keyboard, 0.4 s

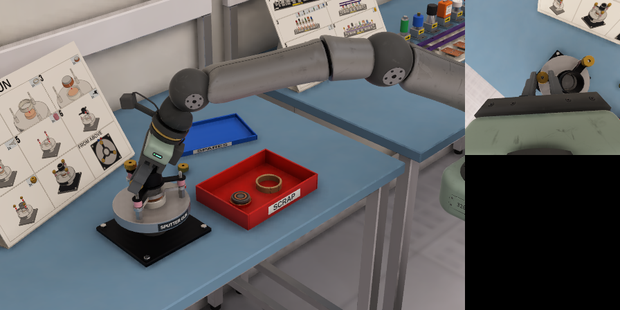R -195 791 1231, -50 87 2, 4 0 100, 24. Base. Camera 1810, -1 51 86, 100 2 0

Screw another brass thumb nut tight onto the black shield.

> f9 x24
